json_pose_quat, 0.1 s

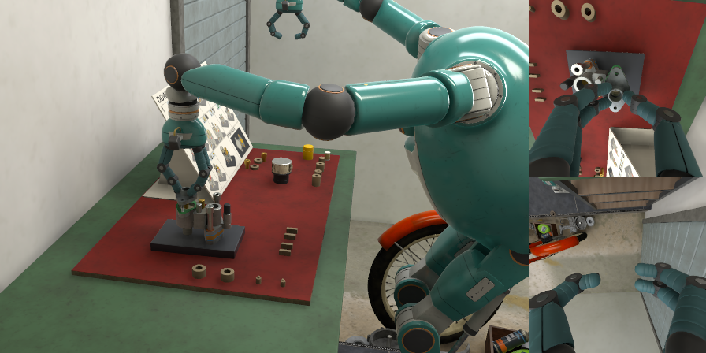R 540 -526 297, 1 0 -100, 100 1 1, 42, tips 0 -30 129, 12 29 130, -12 29 130. L 612 370 137, 1 4 -100, 100 2 1, 14, tips 0 15 145, 12 -16 146, -12 -15 146. Base. Camera 262 1387 610, 16 -91 -39, -98 -19 2
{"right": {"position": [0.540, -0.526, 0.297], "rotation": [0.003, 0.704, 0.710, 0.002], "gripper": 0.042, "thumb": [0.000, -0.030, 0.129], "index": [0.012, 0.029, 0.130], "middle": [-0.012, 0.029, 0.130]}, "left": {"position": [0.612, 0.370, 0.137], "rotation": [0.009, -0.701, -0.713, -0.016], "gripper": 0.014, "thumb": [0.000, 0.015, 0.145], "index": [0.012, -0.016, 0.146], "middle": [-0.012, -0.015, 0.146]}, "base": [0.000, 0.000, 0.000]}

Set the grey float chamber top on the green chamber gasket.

{"left": {"position": [0.612, 0.370, 0.131], "gripper": 0.000, "thumb": [0.000, 0.007, 0.142], "index": [0.012, -0.009, 0.144], "middle": [-0.012, -0.011, 0.144]}}
